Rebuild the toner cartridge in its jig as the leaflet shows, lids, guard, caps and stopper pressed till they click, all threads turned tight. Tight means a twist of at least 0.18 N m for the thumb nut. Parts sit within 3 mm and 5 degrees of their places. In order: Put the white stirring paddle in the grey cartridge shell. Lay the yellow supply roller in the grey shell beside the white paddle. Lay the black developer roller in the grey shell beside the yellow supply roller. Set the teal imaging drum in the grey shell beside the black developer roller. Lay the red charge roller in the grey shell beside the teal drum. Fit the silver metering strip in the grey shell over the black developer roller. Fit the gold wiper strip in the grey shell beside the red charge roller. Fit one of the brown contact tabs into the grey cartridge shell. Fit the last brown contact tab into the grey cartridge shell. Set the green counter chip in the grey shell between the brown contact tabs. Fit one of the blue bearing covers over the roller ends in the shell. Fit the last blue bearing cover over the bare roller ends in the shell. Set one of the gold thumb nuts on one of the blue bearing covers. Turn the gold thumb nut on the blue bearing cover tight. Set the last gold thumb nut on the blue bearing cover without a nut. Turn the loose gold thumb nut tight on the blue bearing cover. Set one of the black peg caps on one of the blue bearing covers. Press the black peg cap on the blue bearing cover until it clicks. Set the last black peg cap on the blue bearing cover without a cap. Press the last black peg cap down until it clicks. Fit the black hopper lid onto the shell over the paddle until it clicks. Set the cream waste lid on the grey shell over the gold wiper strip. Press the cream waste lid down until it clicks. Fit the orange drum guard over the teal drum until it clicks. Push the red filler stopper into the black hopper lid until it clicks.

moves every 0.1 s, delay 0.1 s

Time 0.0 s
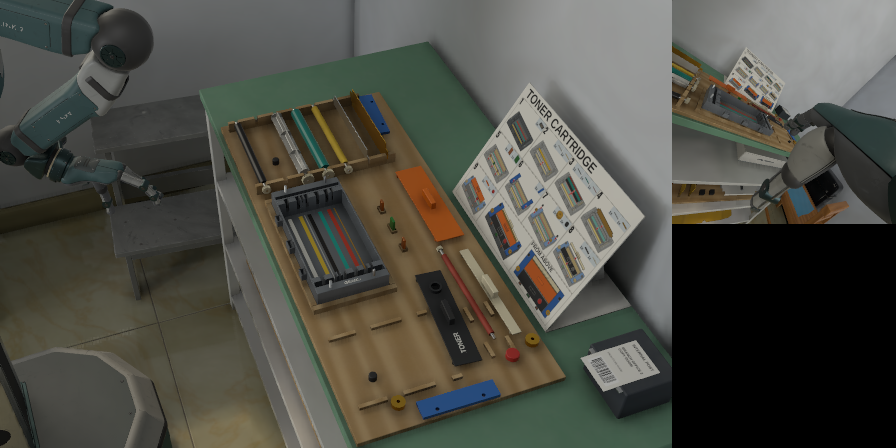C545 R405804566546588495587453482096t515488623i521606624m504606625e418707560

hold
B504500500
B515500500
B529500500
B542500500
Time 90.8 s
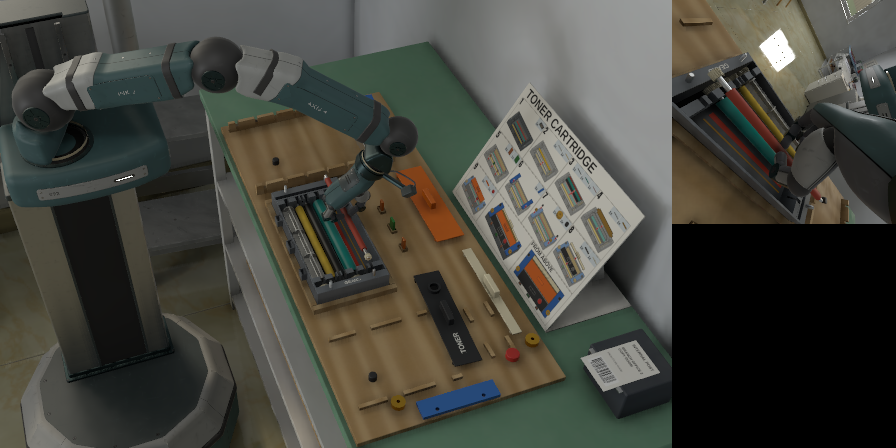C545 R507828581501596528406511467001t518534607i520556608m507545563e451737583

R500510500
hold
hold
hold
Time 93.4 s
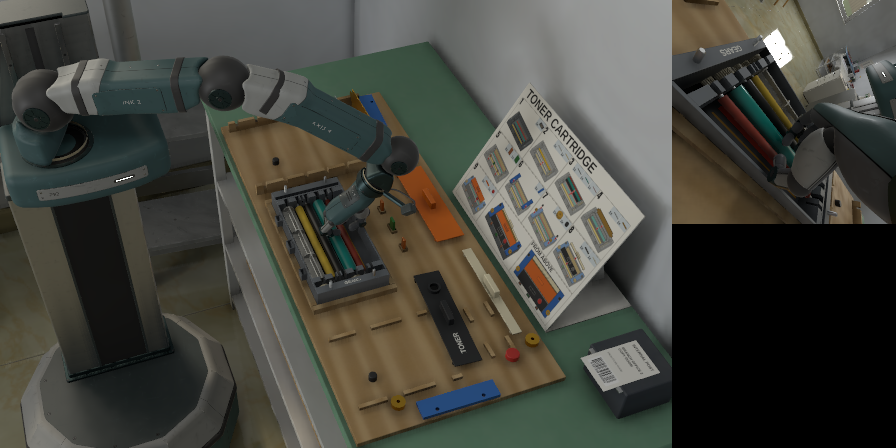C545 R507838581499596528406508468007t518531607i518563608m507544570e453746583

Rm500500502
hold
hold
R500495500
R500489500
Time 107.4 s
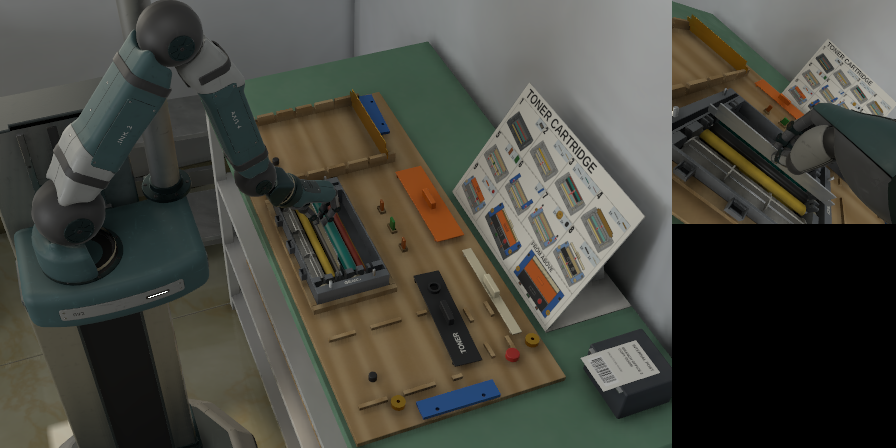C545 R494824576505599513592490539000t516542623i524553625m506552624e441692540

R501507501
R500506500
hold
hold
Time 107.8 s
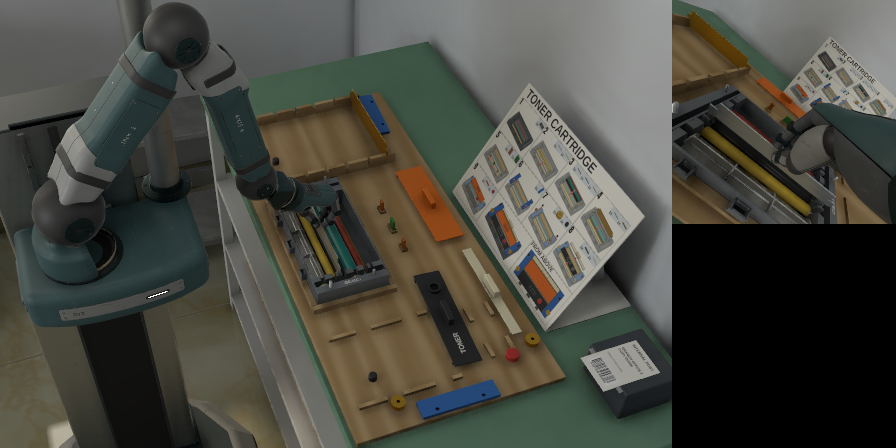C545 R494827576505599513592490539000t516542623i524553625m506552624e443694542

hold
R500501500500500499500
R500503500
R500504500
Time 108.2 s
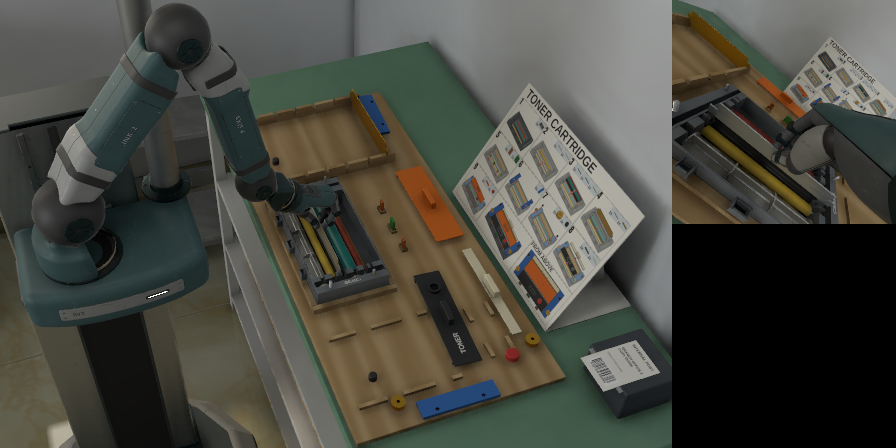C545 R494827576506599513592489539000t516542623i524553625m506552624e444694542

R500505500
R499505500t503535479
R499504500
R500504500
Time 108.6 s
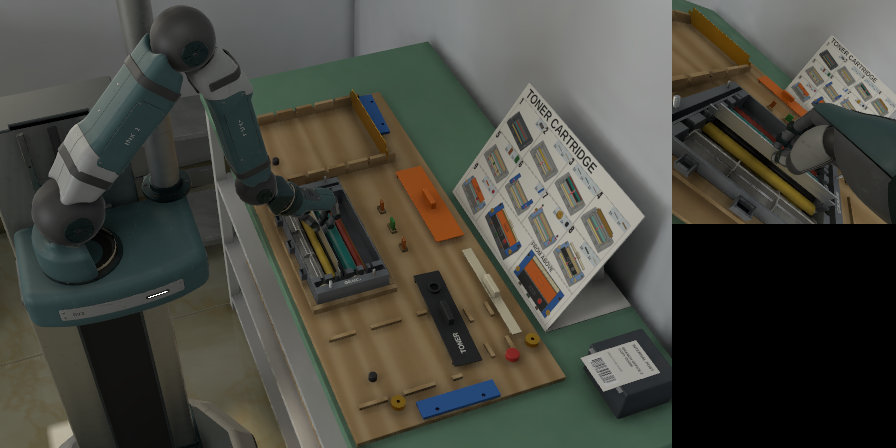C545 R494830576506599513591489539000t516542623i524553625m506552624e445696543

R500505500
R500505500
R500505500
R499503500
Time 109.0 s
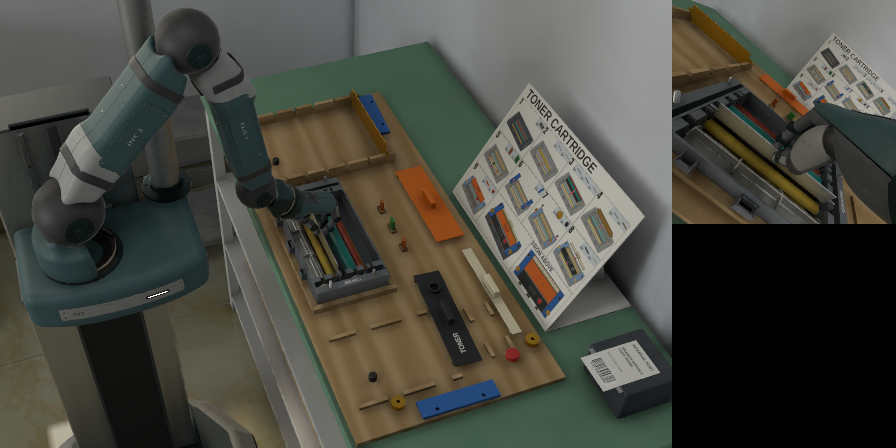C545 R494832576506599513592489539000t516542623i524553625m506552624e447698544

hold
R500500500
R500500500
hold
Rt501519492i498490496m499490495
Rt500501500i500499500m500499500
Rt500498500i500502500m500502500
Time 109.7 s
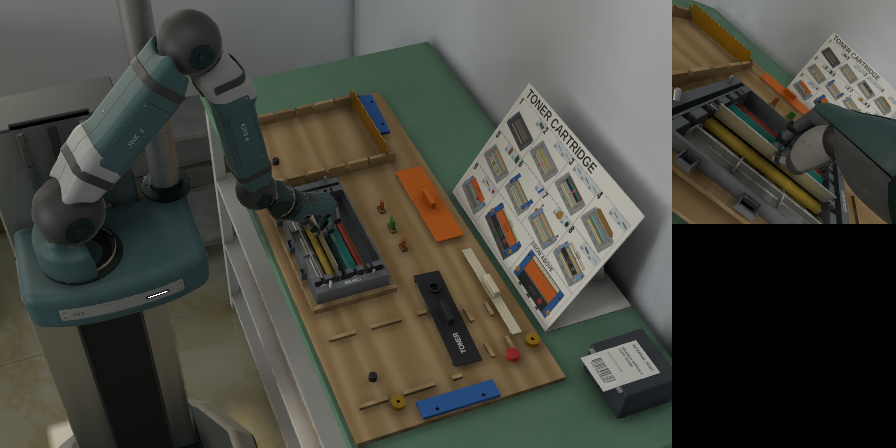C545 R494832576506599513592489539000t515542623i524553625m506552625e447698544

Rt500497500i500504500m501504500
Rt500495500i500506500m500507500
Rt500493500i500506500m501507500
Rt500495500i500503500m500504500
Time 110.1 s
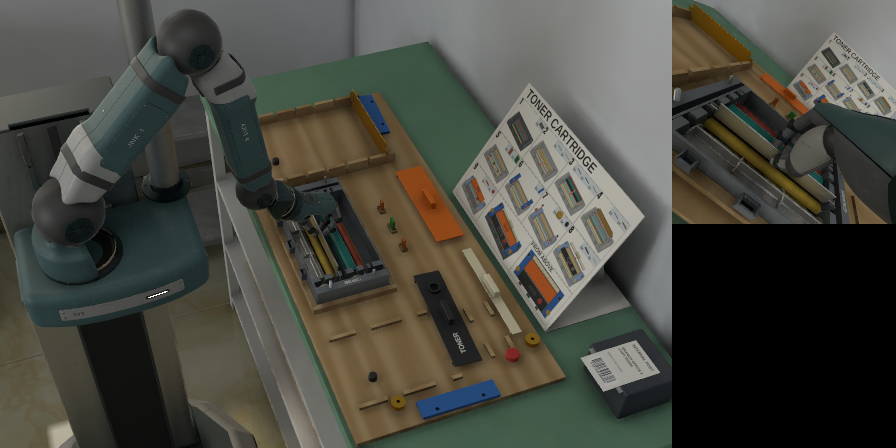C545 R494832576506599513591489539006t515537624i524558625m506558625e447698544

hold
hold
hold
R500495500
R500488500t500498500i500502500m500502500
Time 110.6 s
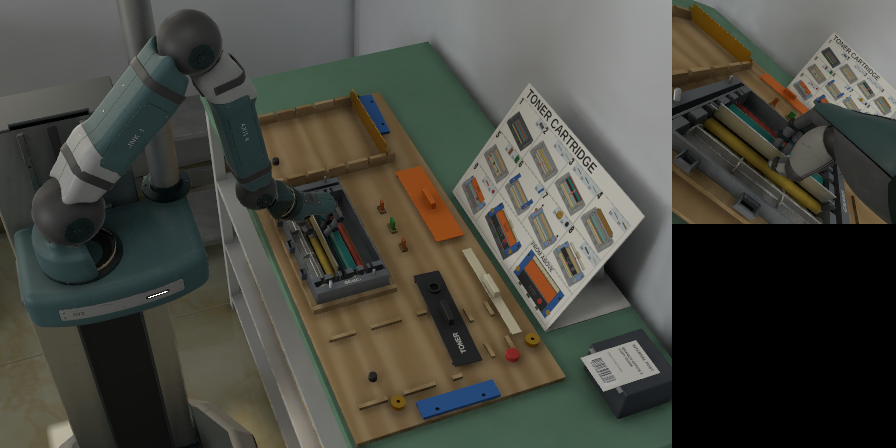C545 R494832576506599513591489539012t515533624i524560625m506561625e447698544

R502480500
R507476500
R524478501498501501500
R541484502497502501500
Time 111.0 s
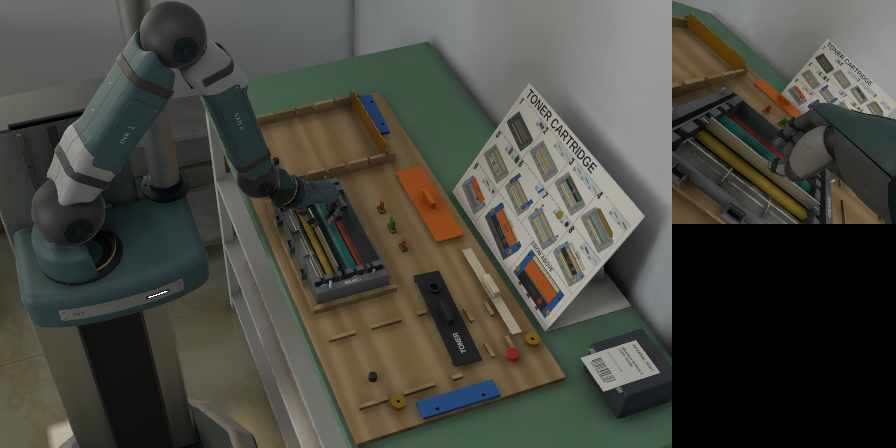C545 R497824576506599513592489539016t515531624i524562625m506563625e442693541

R551492502497502501500
R553498501497502501500
R553500500497502502500
R554501500497502502500
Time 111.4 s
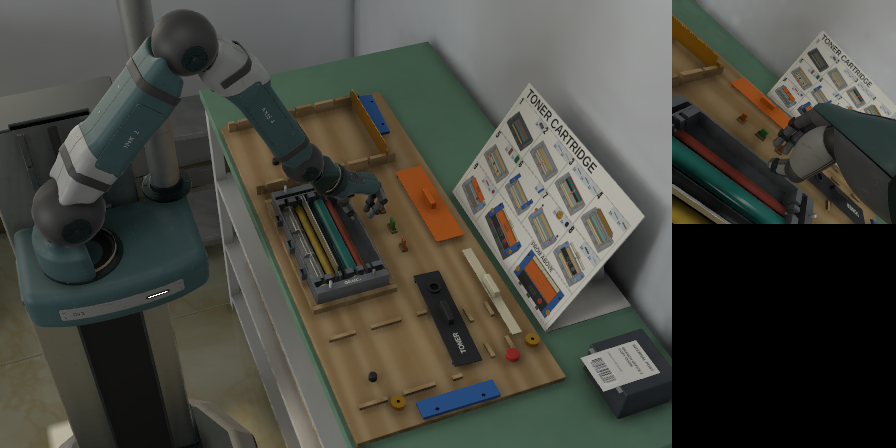C545 R515821577505600508593493537016t515531624i524562625m506563625e446695539

R554501500497501501500
R553502500497500501500
R550501501497500501500
R546501500498500501500
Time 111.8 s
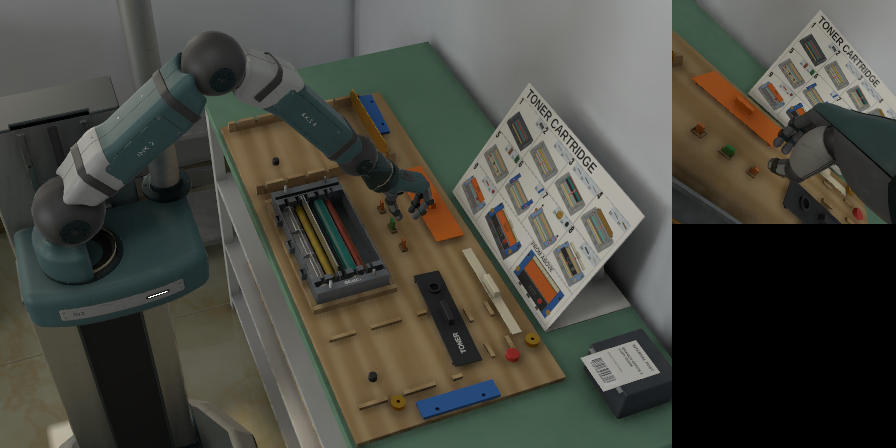C545 R541822578501600502594498535016t515531624i524562625m506563625e456705540

R536501500499500500500
R525501500499500500500
R513500499
hold
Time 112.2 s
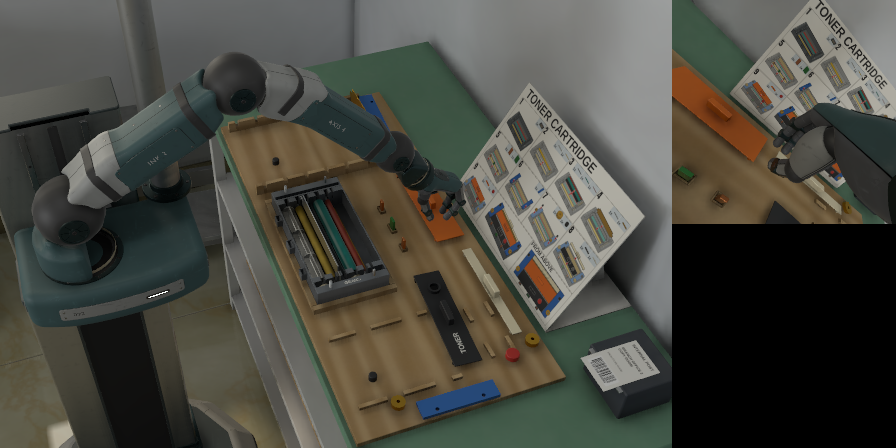C545 R555822578499600500594501535016t515531624i524562625m506563625e463715540

hold
hold
B498500500
B491500500
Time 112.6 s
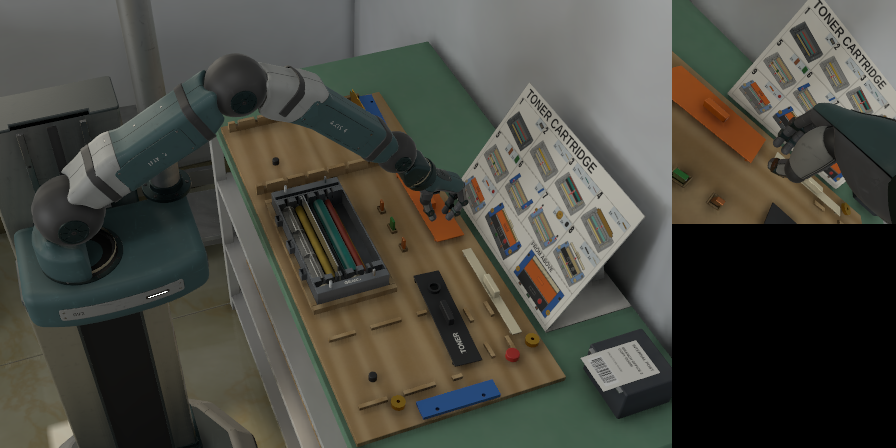C545 R555822578500600500594500535016t515531624i524562625m506563625e464715540

B481500500
B472500500
B463500500
B454500501
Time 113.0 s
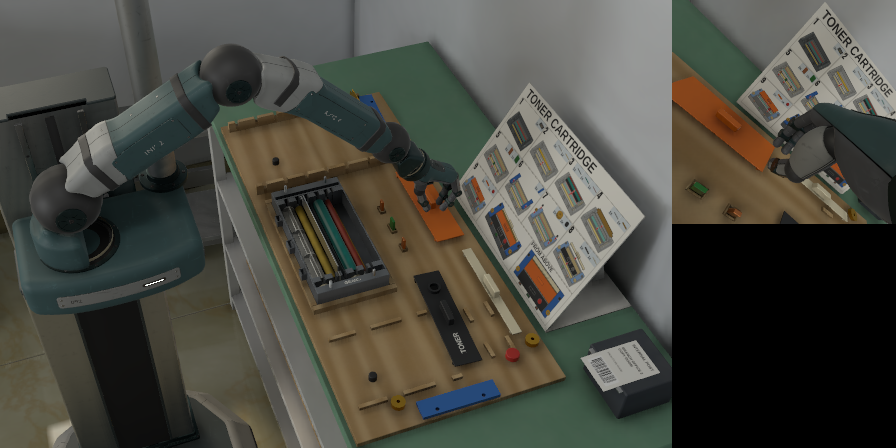C545 R552822586500600500594500535016t515531624i524562625m506563625e461715547

B447500501
B441500501
B436500500
B433500500
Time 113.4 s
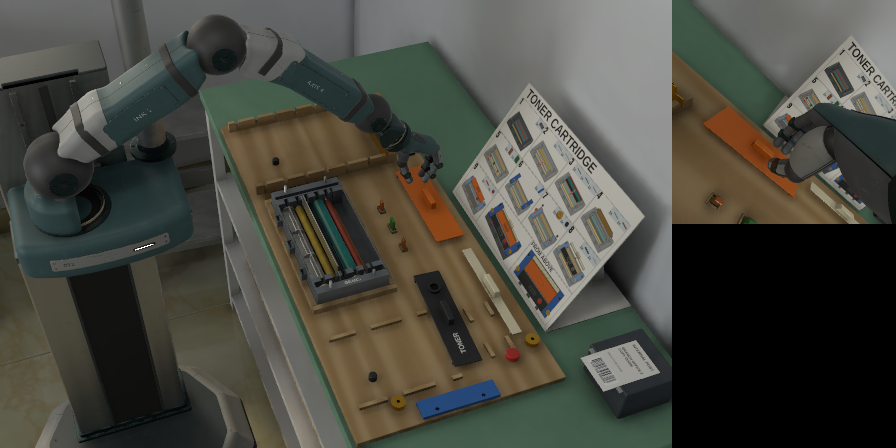C545 R544822609500600500594500535016t515531624i524562625m506563625e454715568

B431500500
B431500501
B432500501
B434500501
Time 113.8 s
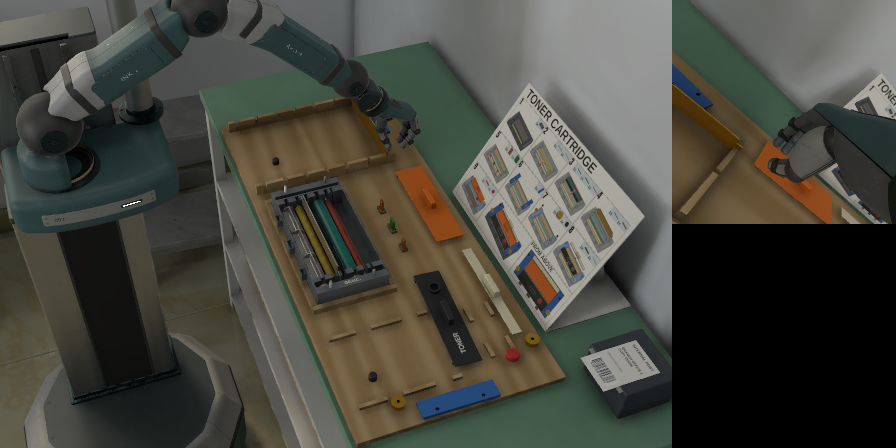C545 R533822637500600500594500535016t515531624i524562625m506563625e444715595

B438500500
B444500500
B451500500
B458500500
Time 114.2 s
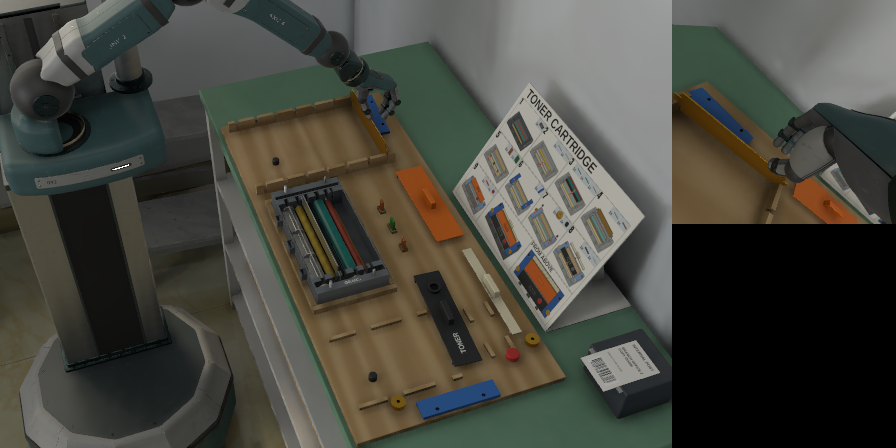C545 R524822661500600500594500535016t515531624i524562625m506563625e435715621

B466500500
B476500500
B486500500
hold
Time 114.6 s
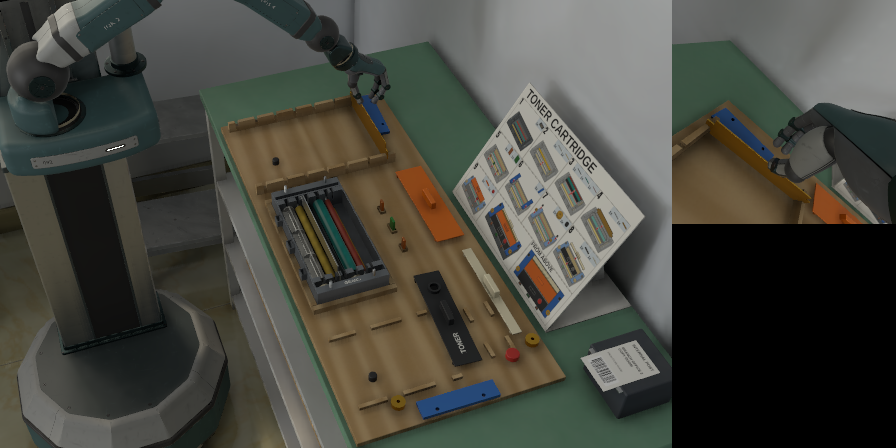C545 R520822674500600500594500535016t515531624i524562625m506563625e429715635

hold
hold
hold
hold
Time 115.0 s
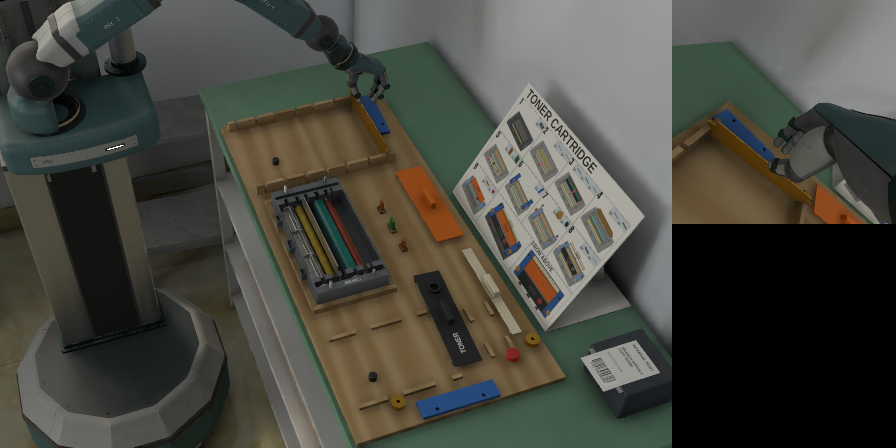C545 R520822674500600500594500535016t515531624i524562625m506563625e429715636

hold
R503512495
R505524491500501499500
R505525492
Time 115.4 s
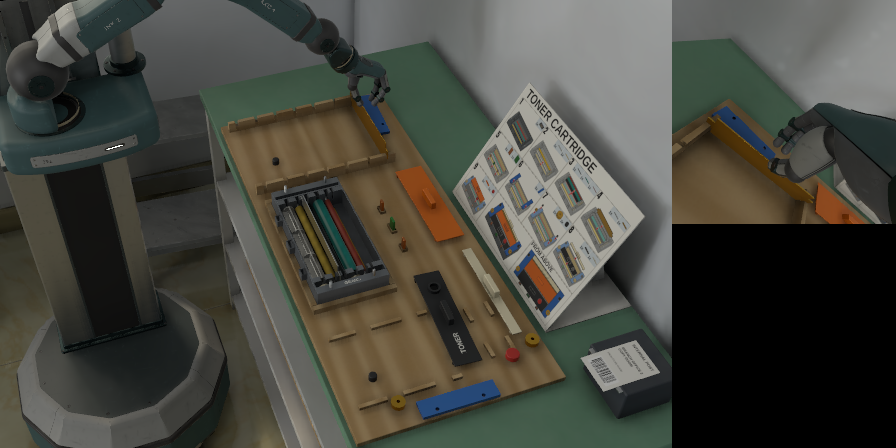C545 R520826673500600499594500535016t515531624i524562625m506563625e430717636

R502518497t500503500i500496500m500496500
R499512499500500500500
R499507499i500496500m500496500
R500504499t500502500i500496500m500496500
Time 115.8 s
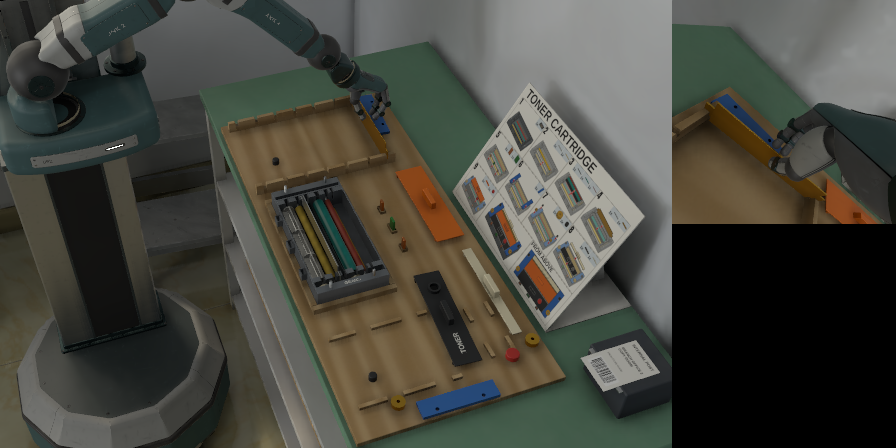C545 R521832672500600500594500534011t516533624i524560625m506560625e433722636

Rt500502500i500496500m500496500
Rt500502501i500496500m500496500
Rt499502501i500496500m500495500
Rt499503500i500496500m500495500
